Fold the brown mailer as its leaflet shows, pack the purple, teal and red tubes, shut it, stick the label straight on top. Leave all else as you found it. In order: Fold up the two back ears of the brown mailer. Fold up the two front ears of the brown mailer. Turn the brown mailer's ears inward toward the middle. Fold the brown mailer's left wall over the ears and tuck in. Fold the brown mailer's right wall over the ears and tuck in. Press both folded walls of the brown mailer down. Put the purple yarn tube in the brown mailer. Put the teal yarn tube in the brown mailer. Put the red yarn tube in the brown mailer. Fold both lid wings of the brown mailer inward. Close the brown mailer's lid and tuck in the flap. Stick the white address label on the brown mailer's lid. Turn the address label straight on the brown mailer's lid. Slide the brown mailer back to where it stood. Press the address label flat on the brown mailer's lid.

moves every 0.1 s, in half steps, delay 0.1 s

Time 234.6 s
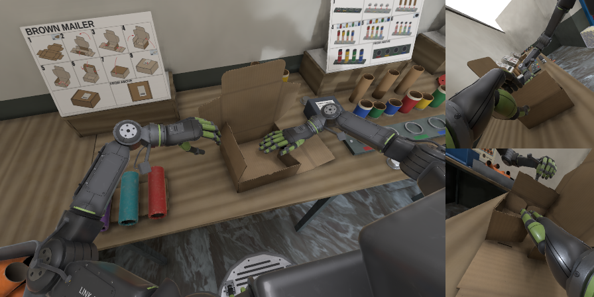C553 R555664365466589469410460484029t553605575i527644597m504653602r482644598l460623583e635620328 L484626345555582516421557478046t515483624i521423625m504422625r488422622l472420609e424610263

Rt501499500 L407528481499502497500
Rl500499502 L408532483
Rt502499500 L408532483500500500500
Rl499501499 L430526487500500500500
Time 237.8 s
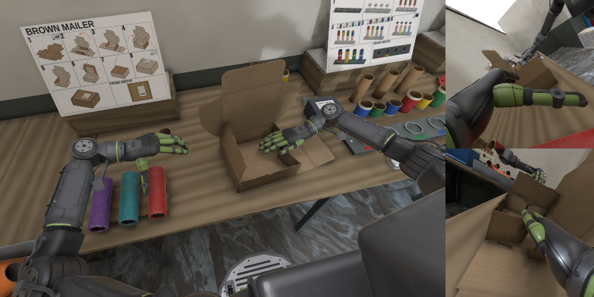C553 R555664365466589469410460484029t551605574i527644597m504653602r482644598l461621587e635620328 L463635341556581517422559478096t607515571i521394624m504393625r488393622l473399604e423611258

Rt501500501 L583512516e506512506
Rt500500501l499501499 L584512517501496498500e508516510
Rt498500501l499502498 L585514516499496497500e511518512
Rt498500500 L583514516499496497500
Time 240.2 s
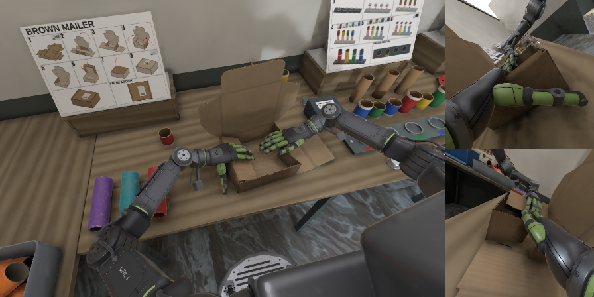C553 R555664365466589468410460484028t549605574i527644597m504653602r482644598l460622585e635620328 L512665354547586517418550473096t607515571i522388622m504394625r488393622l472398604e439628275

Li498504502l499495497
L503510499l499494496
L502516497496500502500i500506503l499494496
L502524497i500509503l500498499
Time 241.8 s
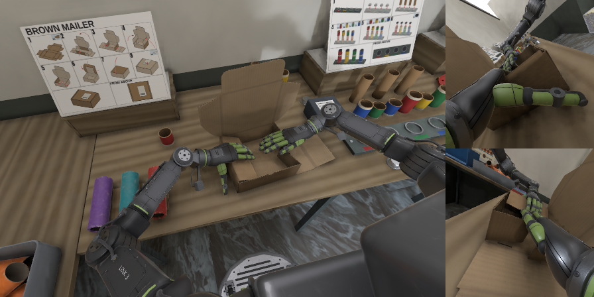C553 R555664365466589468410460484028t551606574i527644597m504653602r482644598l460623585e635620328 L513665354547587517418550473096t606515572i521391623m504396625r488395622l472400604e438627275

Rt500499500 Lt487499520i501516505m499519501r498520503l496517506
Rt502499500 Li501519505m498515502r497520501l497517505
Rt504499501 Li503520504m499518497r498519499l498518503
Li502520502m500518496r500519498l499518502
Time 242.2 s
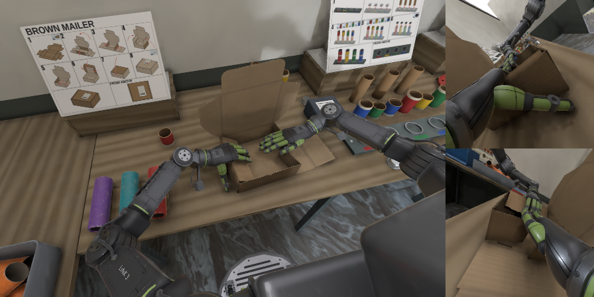C553 R555664365466589468410460484028t553605574i527644597m504653602r482644598l460623585e635620328 L513666354547587517418550473084t593514591i523411628m503419627r485419624l468419611e438627275

Rt504498501 Li500520500m501517496r501518496l501518500
Rt503498501 Li498520499m501514497r502518495l502517499
Li498519497m501514496r502517494l504516498
Li498519495m501514494r503516493l506515496
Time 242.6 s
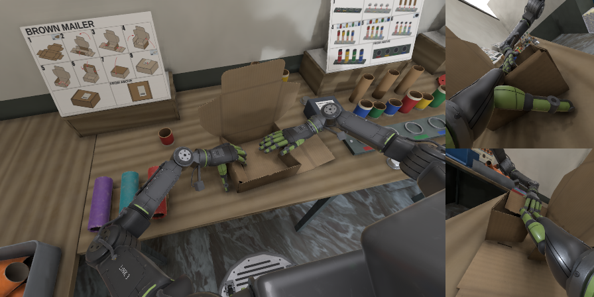C553 R555664365466589468410460484029t556604574i527644597m504653602r482644598l460623585e635620328 L513666354547587517417550473061t593514592i522436628m504439622r486440619l468441611e438627275

Lm501514495r503516492l508513495
Li499509496m501512496r503515491l509512494
Rt501499502 Li500507496m500509497r502514491l508511493
Li500506496m500504499r501512492l505507495
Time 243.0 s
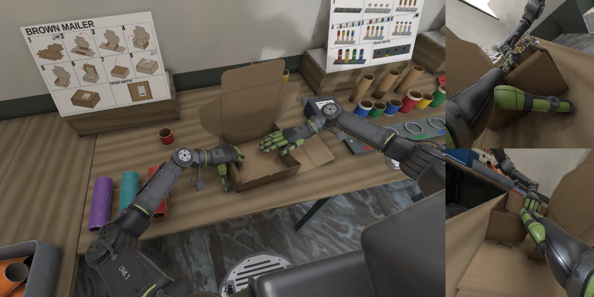C553 R555664365466588468410460484030t557604574i527644597m504653602r482644598l460623585e635620328 L513666354547587517417550473045t593514592i521453621m505456616r490458610l477457603e438627275

Li500505496m500501500r500511495l502500497
Rt501499501 Lr501506499l500494500
Lr499496503l499495501
Rt500499501 Lr498489505
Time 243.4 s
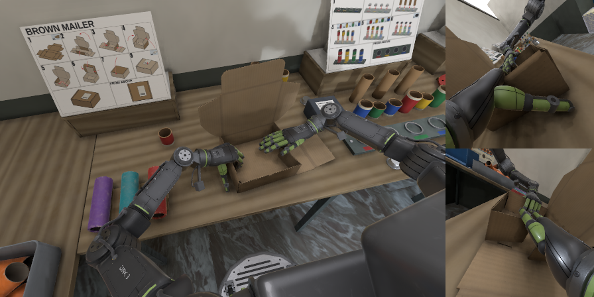C553 R555664365466588468410460484030t557604574i527644597m504653602r482644598l460623585e635620328 L513666354547587517418550473043t593514592i521457618m505456616r489458612l477453603e439627275

R505500496t500499501 Lr498489505
R509472497493500496500l500499500 Lr500489504
R529454507502498494500t500499501e523466505 Li499501499r501500499l501500500
R556450520512496489500t499501500 Li499502499r501506497
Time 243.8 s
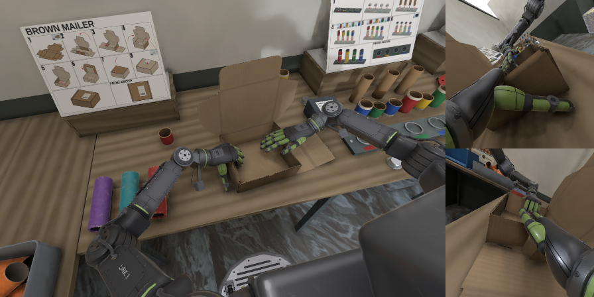C553 R558659366469589468409462484031t557603575i527644596m504653602r482644598l460622585e637617329 L513666354547587517417550473043t593514592i520456618m505455616r488448616l476453603e438627275

R575458528519494486500l500501500 Li499503498
R580462531522494486500t499501499 Li500504498r500505498
R582462532522494486500 Lm500500499
R580464531520494484500
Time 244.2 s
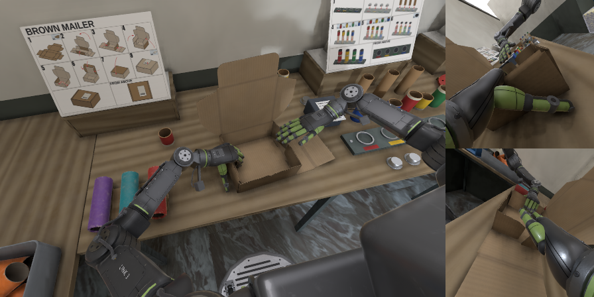C553 R578650374481597483406477474030t555604574i527644597m504653602r482644598l460623585e645608328 L513666354547587517418550473043t593514592i520457618m505456616r489456613l477453603e438627275

R578466530521494483500l500500499
R577468529521494483500e522464495 Lr501502500
R559480523520494477500l500500499e516466498 Lm500500501
R532500514517496471500e506474502 Li501501499
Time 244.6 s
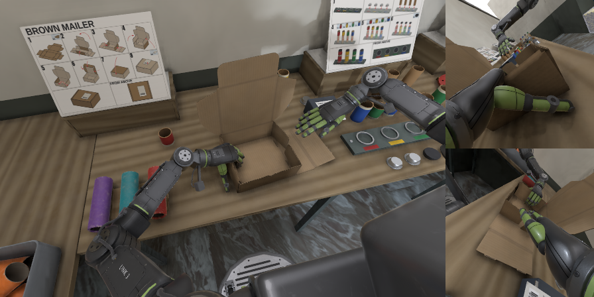C553 R592645380494600496405493469030t555604574i527644597m504653602r482644598l460623584e650601326 L513666354546587517418550473043t593514591i520458617m505455616r489457613l477453603e438627275

R508514503515498467500l500500501e498484506
R497520498513500466500e493492507 Li501500500r500501499
R495522497513500466500 Lr500501498
R495524497512498464500 Li499500501r499500498
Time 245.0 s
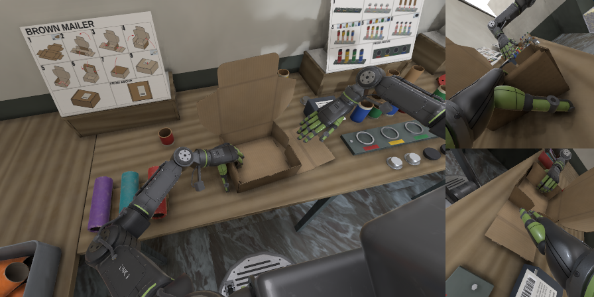C553 R594650381520598506407521469030t555604574i527644596m504653602r482644598l460623585e649598328 L513666354547587517418550473043t593514591i521457618m505455616r490457613l477453603e438627275

R493534496510498471500l500500499 Li499500500r499500498
R494544498508500481500
R497554498504500491500l500500499
R499556497
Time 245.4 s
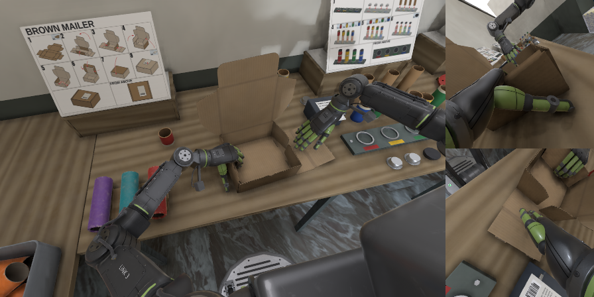C553 R594660381535593511412537470030t555604574i527644596m505655600r482644598l460623585e645601330 L513666354546587517417550473043t593514591i521456618m505455616r488456612l477453603e438627275

R501540498
R502530494
R497524493m498498503
Rm498498503
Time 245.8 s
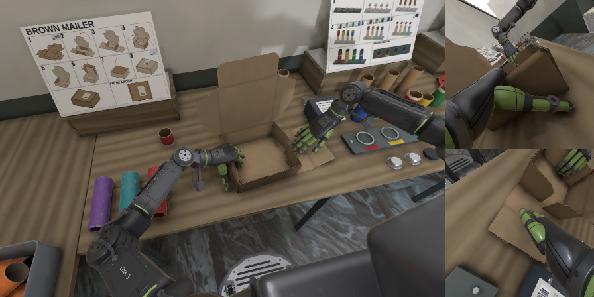C553 R594662381530595511410532470031t555604574i527644596m506656598r482644598l460623585e646603329 L513666354547587517418550473043t593514592i521456618m505455616r488456612l477453603e438627275

Lt499495503m500502498r501503499l501502498
Rm498497505 Lt497480507i499506494m500511489r502513489l505510492
Rm498496505 Lt496477507i499508493l505510492
Rm497495506 Lt496481505i499506494m501512488l505510491
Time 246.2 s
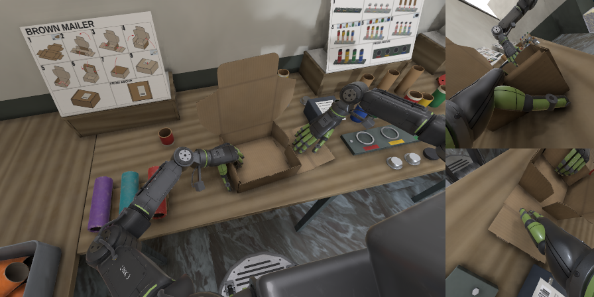C553 R594662381529595511410531470031t555604574i527644596m505657598r482644598l460623585e646603329 L513666354547587517418550473020t591497598i520462613m505463608r490464605l479461597e438627275

Rm498495506 Li500504495m501510487l504510490
Rm498494508 Lt497490502i500502495m502509487l503509489
Rm497493508 Lt497490503i500502496l503508490
Rm497494508 Lt499489502i500502495m501504492
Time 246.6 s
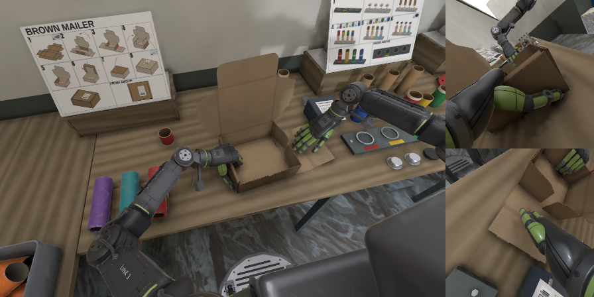C553 R594662381529595511410531470031t555604574i527644596m505656599r482644598l460623585e646603328 L513666354546587516417549474010t590493598i520466607m506471599r490468601l481468590e439627275

Lt502488500i500502495
Rm497494507
hold
Rm497493507
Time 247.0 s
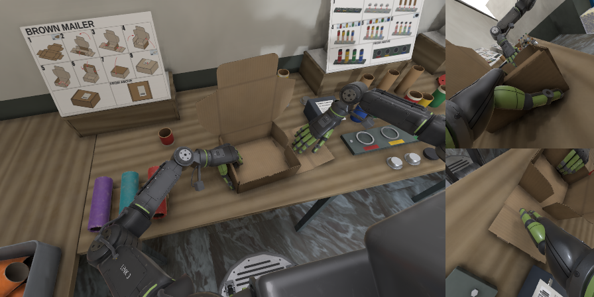C553 R594662381529595511410531470031t555604574i527644596m504656599r482644598l460623585e646603328 L513666354546587516417549475008t592493598i520468602m507471598r490468601l482469589e439627275

hold
Rm498491509
L497512498497496498500
L495518497496496499500
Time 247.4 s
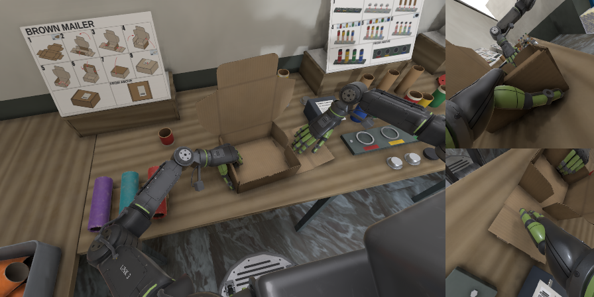C553 R593662381529595511410531470030t555604574i527644596m504655599r482644598l460623585e646603329 L513666354546587516416549475007t592492598i520468602m507471597r490468601l482469589e439627276

Rm498491509 L495526497494494501500
Rm498491510 L495534497494494501500
L496536495494496501500
R501520498501500484500m499491510
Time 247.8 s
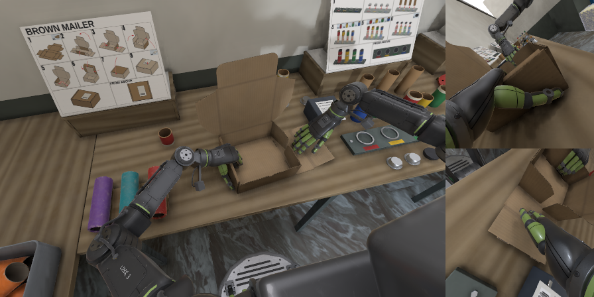C553 R593662381529595511410531470030t555604574i527644596m503655600r482644598l460623585e646603329 L513667354543589516415546474006t593491597i520468602m507471598r490468601l482469589e439626276

hold
Rm499490511 L498532496
hold
hold
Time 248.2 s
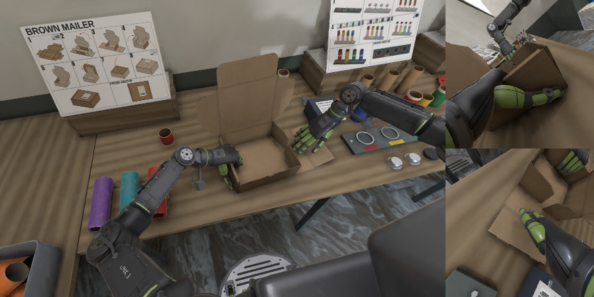C553 R593662381529595511410531470030t555604574i527644596m503655600r482644598l460623585e646603329 L513667354543589516415545474006t593490597i520468602m507471598r490468601l482469589e439626276

Rm500490512 Lt502495498i500500497m500501500r500498501l501502498
Rm500489512 Lt515508482i501493508m499490512r499487511l497489510
Lt514517477i501487511m499489513l498489510
Rm500490511 Lt513517473i500487511m498488513r499486510l498488509
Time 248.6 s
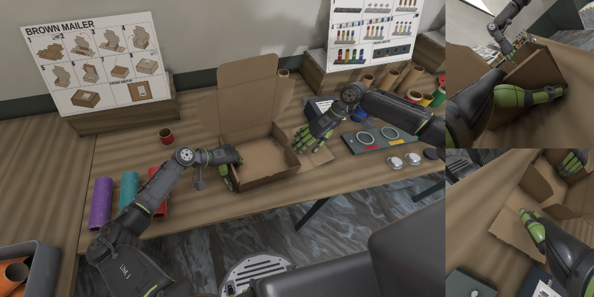C553 R593662381528595511410531470030t555604574i527644596m504654601r482644598l460623585e646603329 L513667354542589517415545473020t605498583i521461608m506463608r489458610l480461597e439626276

Rm500491509 Lt507513480i500485509m498486511r499484509l499487507
Rm500491510 Lt501509492i500484508m498485510r499484508l499486506
Rm500489511 Lt497507501i500484507m500484509r500483507l499485506
R503522499m500490510 Lt496505505i500483506m500485507r500485504l498485504
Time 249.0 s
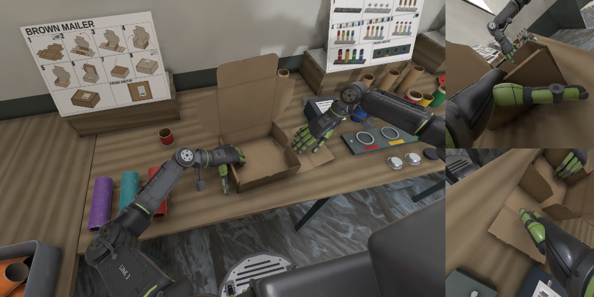C553 R593662381528595511410530470030t555604574i527644596m504653602r482644598l460623585e646603329 L513667354542589517415545473054t609513567i520442619m504445621r488439620l478444606e438626276

R503522499m500489511 Li501483504m500486504r500486502l498485503
Rm500491508 Lt499502501i500486503m500487502r499487500l497484502
Rm500491508 Li500490502m500487501r499489500l498486501
Rm500492507 Li500494502m500488500l498489500
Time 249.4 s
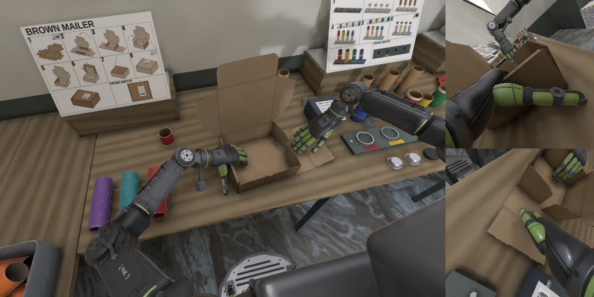C553 R593662381528595511409530470029t555604574i527644596m504652604r482644598l460623585e646603329 L513667354542589517415545473074t607515571i521423624m504428625r488422622l474425609e438626276

Rm500493506 Lm500492500l499492500
Rm500494505
Rm500495504
Rm500496503 L502532497
Rm500497502 L506528499495500497500
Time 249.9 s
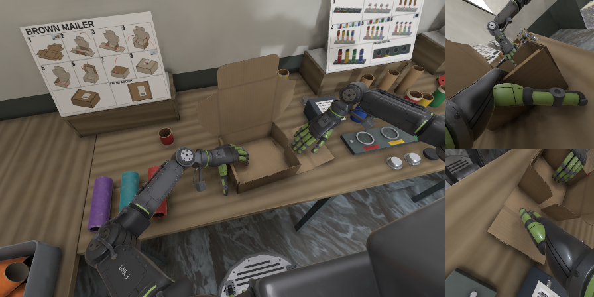C553 R593662381528595511410530470029t555604574i527644596m504653603r482644598l460623585e646603329 L513667354542589517415545473080t607515571i521420625m504420625r488419622l472417609e438626276

Rm500498501 L504502498
Rm500498500 L502478497
Rm500499499 L504474498
Rm499498500
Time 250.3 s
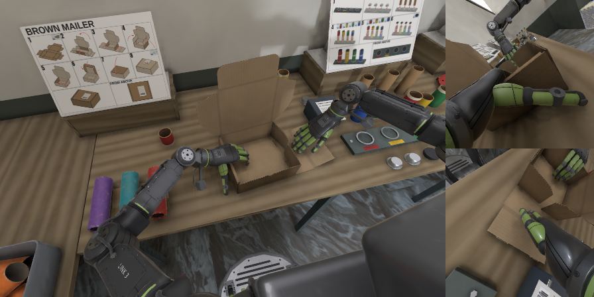C553 R594663381529595511410531470032t555604574i527644596m505657597r482644598l460623585e646603329 L513665354542589515415545472080t607515571i521420625m504420625r488419622l472417609e438625276

Rm498497502
Rm498495505 L497496498500500500500
Rm498494506
Rm498494508
